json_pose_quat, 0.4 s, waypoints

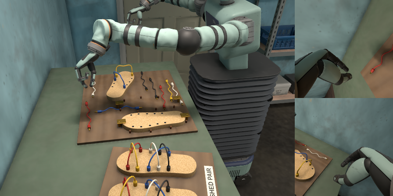R 512 -103 226, 15 44 -88, 99 0 17, 15, tips 13 20 105, 13 59 105, 5 37 62. L 713 376 176, -12 45 -89, -98 -17 5, 0, tips 13 -30 104, 14 -49 105, 5 -36 60. Base. Camera 593 1162 632, -10 -82 -56, -99 12 0
{"right": {"position": [0.512, -0.103, 0.226], "rotation": [0.103, -0.672, -0.701, -0.217], "gripper": 0.015, "thumb": [0.013, 0.020, 0.105], "index": [0.013, 0.059, 0.105], "middle": [0.005, 0.037, 0.062]}, "left": {"position": [0.713, 0.376, 0.176], "rotation": [0.133, -0.739, 0.631, 0.197], "gripper": 0.000, "thumb": [0.013, -0.030, 0.104], "index": [0.014, -0.049, 0.105], "middle": [0.005, -0.036, 0.060]}, "base": [0.000, 0.000, 0.000]}

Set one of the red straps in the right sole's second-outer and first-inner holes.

{"right": {"position": [0.513, -0.146, 0.226], "rotation": [0.103, -0.672, -0.701, -0.216]}, "left": {"position": [0.729, 0.414, 0.058], "rotation": [0.203, -0.687, 0.629, 0.301], "gripper": 0.013, "thumb": [0.012, -0.021, 0.104], "index": [0.013, -0.057, 0.105], "middle": [0.005, -0.036, 0.062]}}
